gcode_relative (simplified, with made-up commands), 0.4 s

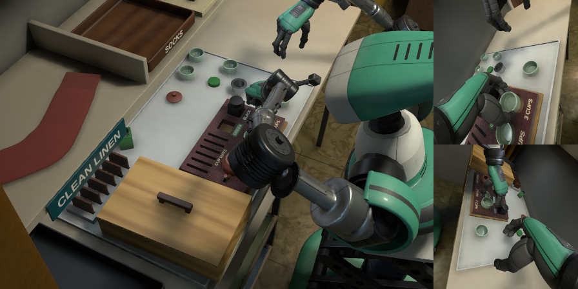R 413 -322 959, 0 1 -100, 58 82 0, 62, tips 15 8 125, 24 85 125, 6 85 125, -10 40 66, -21 39 60. L 428 -121 880, 1 0 -100, -65 76 -1, 44, tips 15 -16 125, 24 -74 125, 6 -75 125, -10 -43 56, -22 -42 51. Base. Camera 202 840 1866, 24 -61 -76, -93 -36 0

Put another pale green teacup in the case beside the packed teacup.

T1 G91 G1 X0.0 Y0.0 Z0.0 A0.0 B0.0 C0.0 S61.6
T2 G91 G1 X1.1 Y-1.0 Z-3.5 A-0.9 B0.7 C0.0 S28.6
